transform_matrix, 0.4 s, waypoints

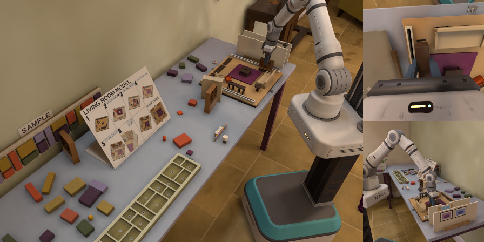R 92 -561 71, 1 1 -100, 67 74 1, 27. Base. Camera 887 983 1102, -13 -72 -68, -99 16 1
matrix: -0.744 0.668 0.006 0.092 0.668 0.744 0.010 -0.561 0.002 0.012 -1.000 0.071; gripper: 0.027
base: 0.000 0.000 0.000

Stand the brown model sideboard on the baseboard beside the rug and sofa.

matrix: -0.717 0.697 0.004 0.090 0.697 0.717 0.003 -0.565 0.000 0.005 -1.000 0.049; gripper: 0.024
